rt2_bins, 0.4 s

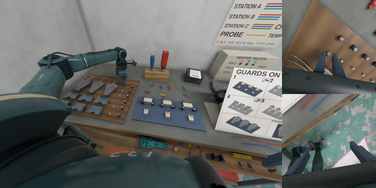R 346 -319 110, 0 0 -100, 0 -100 0, 110. L 527 418 48, 1 0 -100, -77 -64 -1, 18. Base. Head 29 43. Camera 102 41 455, 64 36 -68, 49 -87 0

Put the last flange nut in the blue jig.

0 128 128 128 128 128 128 0 128 127 123 128 128 128 214 128 128 128 128 128
